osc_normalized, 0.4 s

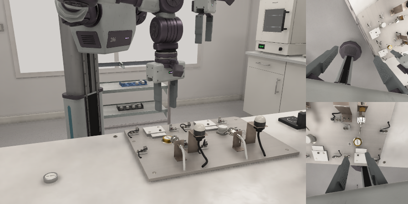R 488 -294 95, 0 0 -100, -45 -89 0, 43. L 512 -33 283, 0 0 -100, 0 -100 0, 104. Camera 802 -965 344, -45 84 -29, 88 47 0

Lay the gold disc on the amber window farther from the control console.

[-0.003, 0.000, 0.007, 0.000, 0.000, 0.000, 0.16, 0.003, -0.004, -0.002, 0.000, 0.000, 0.000, -1.00]
